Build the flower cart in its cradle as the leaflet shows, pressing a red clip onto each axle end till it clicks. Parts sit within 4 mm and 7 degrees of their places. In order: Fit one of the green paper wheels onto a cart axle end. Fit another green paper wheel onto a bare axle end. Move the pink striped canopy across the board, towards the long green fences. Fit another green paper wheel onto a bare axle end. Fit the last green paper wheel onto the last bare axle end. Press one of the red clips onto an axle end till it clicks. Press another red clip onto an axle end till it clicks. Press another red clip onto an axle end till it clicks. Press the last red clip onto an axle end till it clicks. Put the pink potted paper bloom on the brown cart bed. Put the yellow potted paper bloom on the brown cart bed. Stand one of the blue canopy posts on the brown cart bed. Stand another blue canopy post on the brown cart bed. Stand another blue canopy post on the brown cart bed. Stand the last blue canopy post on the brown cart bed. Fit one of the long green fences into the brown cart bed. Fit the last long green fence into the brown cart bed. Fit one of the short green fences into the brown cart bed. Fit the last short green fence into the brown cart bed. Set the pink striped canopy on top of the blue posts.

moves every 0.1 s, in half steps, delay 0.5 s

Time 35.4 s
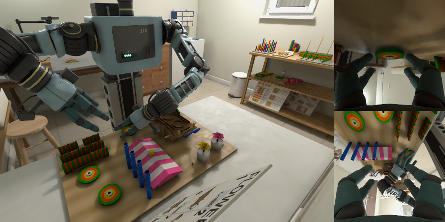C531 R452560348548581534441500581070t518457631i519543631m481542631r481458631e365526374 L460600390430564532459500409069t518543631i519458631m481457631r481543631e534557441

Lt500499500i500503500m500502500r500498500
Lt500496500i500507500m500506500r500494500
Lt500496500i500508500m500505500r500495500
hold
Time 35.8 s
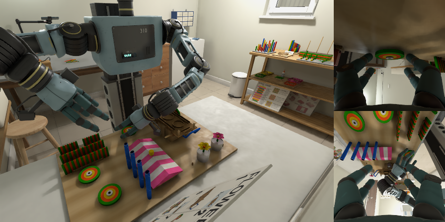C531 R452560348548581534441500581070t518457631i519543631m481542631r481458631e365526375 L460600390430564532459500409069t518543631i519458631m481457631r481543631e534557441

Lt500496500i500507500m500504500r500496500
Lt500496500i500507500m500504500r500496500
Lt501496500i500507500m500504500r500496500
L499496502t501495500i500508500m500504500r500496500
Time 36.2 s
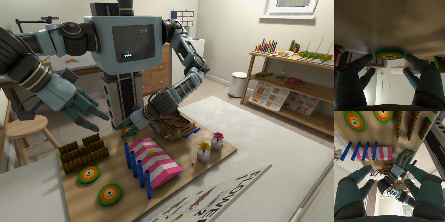C531 R452560348548581534441500581070t518457631i519543631m481542631r481458631e365526374 L460600390430564532459500409065t518540631i519459631m481461631r481539631e534557441

L499484502
L502466504497500501500t500495499m500503499r500497499
L513436505489504503500i500507499
R500498504 L527412509476510505500
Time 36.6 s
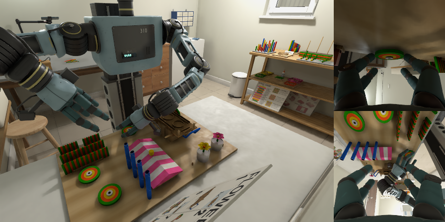C531 R452560348548581534441500581070t518457631i519543631m481542631r481458631e365526374 L461600390430564532459500409058t518537631i519463631m481466631r481534631e534557441

L554392515457522507500
L577384519436534512500
L596394522421544513500
L606410524415550511500
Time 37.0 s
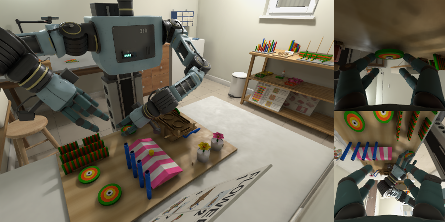C531 R452560348548581534441500581070t518457631i519543631m481542631r481458631e365526374 L460597390430564531459500409056t519536631i519464631m481469631r481530631e534557441

L609434523413554508500
L612454522410556504500
L611474520410556500500
L613490516410558497500
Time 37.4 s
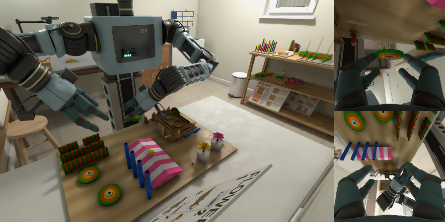C531 R452560348548581535441500581070t518457631i519543631m481542631r481458631e365525375 L468581392431568523449477417055t518536631i519464631m481470630r481529630e543552444

L614504514413558492500
L615514513415560488500
L614522510415558484500
L613530507415560479500
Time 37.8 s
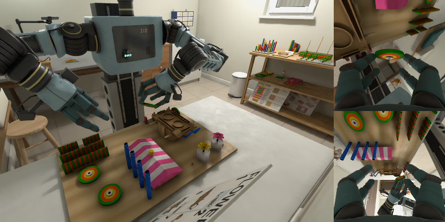C531 R452560348548581534441500581070t518457631i519543631m481542631r481458631e365525375 L485571394432573509433443453055t518536631i519464631m481470630r481529630e556549454

L613540504415560475500
L614550503417560471500
L614560503419560468500
L610568501423558465500
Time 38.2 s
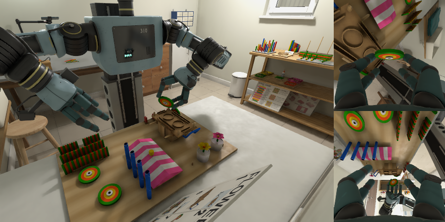C531 R452560348548581534441500581070t518457631i519543631m481542631r481458631e365525375 L500571396435576495424435498055t518536631i519464631m481470630r481529630e564550467

L591576501434548470500
L571582501450536474500
L542576503470522483500
L521566503
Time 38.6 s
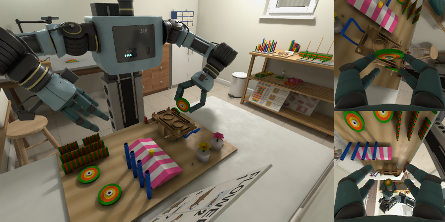C531 R452560348548581534441500581070t518457631i519543631m481542631r481458631e365525375 L520578396440577478426458553055t518536631i519464631m481470630r481529630e568551479

L508546502
L502528501
L499514502
L499506502
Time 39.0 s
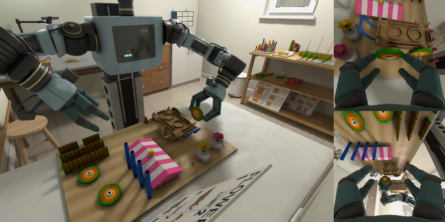C531 R452560348548581534441500581070t518457631i519543631m481542631r481458631e365525375 L533588395445577467438489578055t518536631i519464631m481470630r481529630e569554489

hold
Lt500496500i501507499
Li501507499
Li501507499
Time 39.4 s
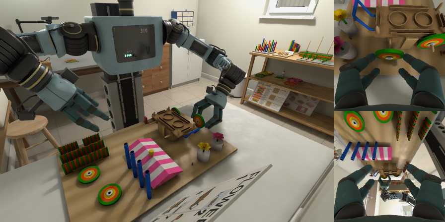C531 R452560348548581534441500581070t518457631i519543631m481542631r481458631e365525375 L536597395446577465442496581055t518536631i519464631m481470630r481529630e567556491

Li501507499
Li501507499
L499500502i501507499
L495500501499496502500i502507499
L487502499499494502500i502507500
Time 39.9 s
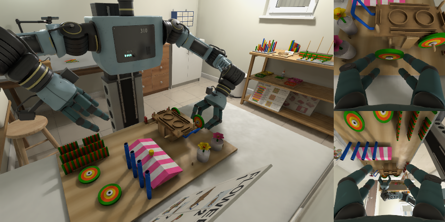C531 R452560348548581534441500581070t518457631i519543631m481542631r481458631e365525375 L536597395446577465442496581056t518536631i519464631m481470630r481529630e567556491

L482500495i502507500
L478500490i502507500
L474500485i502507499
L473500482i502507499
L479498488i502507499
L488498493i502507499
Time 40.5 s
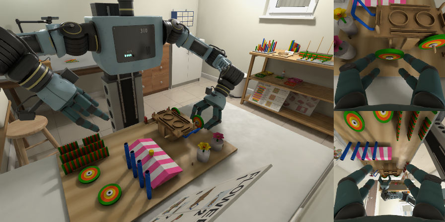C531 R452560348548581534441500581070t518457631i519543631m481542631r481458631e365525375 L535597395447576464440496580056t518536631i519464631m481470630r481529630e567557491

L494498499i502507499
Li502507499
Li502507499
Li502507499
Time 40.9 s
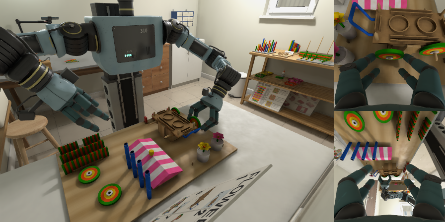C531 R452560348548581534441500581070t518457631i519543631m481542631r481458631e365525375 L532598393447576463439496579055t518536631i519464631m481470630r481529630e566558489

Lt500497500i501505499
Lt500499500i500502500
Lt500501500i500499500m500499500r500501500
Lt500503500i500497500m500496500r500504500
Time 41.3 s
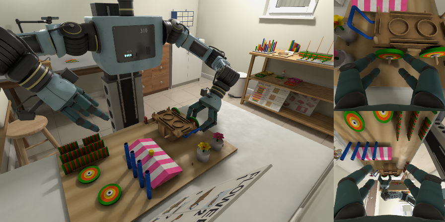C531 R452560348548581534441500581070t518457631i519543631m481542631r481458631e365525375 L530597391447576463439496580055t518536631i519464631m481470630r481529630e566558488

Lt500505500i500495500m500494500r500506500
Lt500506500i500494500m500491501r500510501
Lt500502500i500498500m500492501
hold
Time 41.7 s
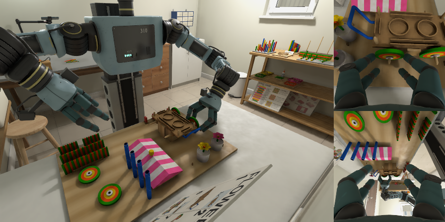C531 R452560348548581534441500581070t518457631i519543631m481542631r481458631e365525375 L530597391447576463439496580056t518536631i519464631m481470630r481529630e566558488

Lr500503500
L502500504t500499500
L506498506
L509498508
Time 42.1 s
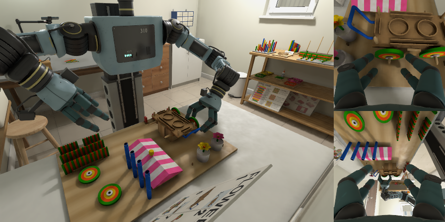C531 R452560348548581534441500581070t518457631i519543631m481542631r481458631e365525375 L530597391447576463439496580067t518542631i519459631m481464631r481536631e566558488

L511498509
hold
hold
hold
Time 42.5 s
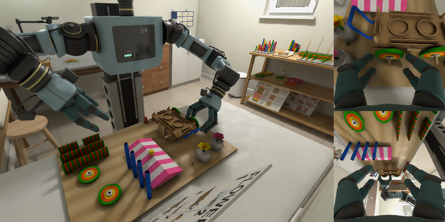C531 R452560348548581534441500581070t518457631i519543631m481542631r481458631e365525375 L530598391447576463440496580066t518541631i519459631m481460631r481540631e566558488

hold
hold
Lt500497500i500503500m500502500r500497500
Lt500495500i500505500m500505500r500495500
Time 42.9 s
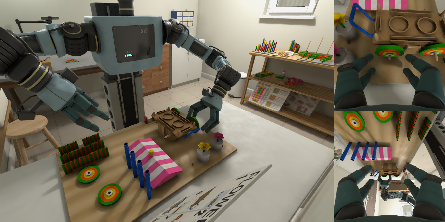C531 R452560348548581534441500581070t518457631i519543631m481542631r481458631e365525375 L531597392447576463439496579065t518541631i519459631m481460631r481540631e567558489

Lt500495500i500505500r500495500
Lt500495500i500505500m500505500r500495500
Lt500495500i500505500m500505500r500495500
Lt500499500i500501500m500501500r500499500
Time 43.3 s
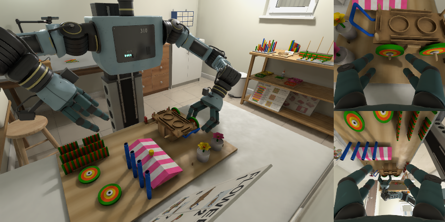C531 R452560348548581534441500581070t518457631i519543631m481542631r481458631e365525375 L532597392447576463439496579065t518541631i519459631m481460631r481540631e567558489

Lt500496499i500506499m500506499r500494499
Lt500499500i500501500m500501500r500499500
Lt500495499i500508499m500508499r500492499
Lt500499500i500501500m500502500r500498500
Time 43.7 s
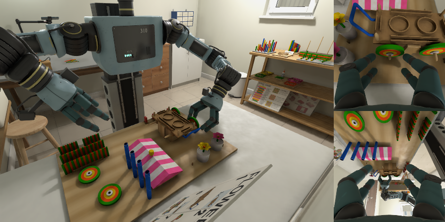C531 R452560348548581534441500581070t518457631i519543631m481542631r481458631e365525375 L532597392447576463439496580054t518535631i519465631m481465631r481535631e567558489

Lm500499500r500500501
L497500501t500501501i500498501m500497501r500502501
L492500498
L490500494m500499500
L488498493
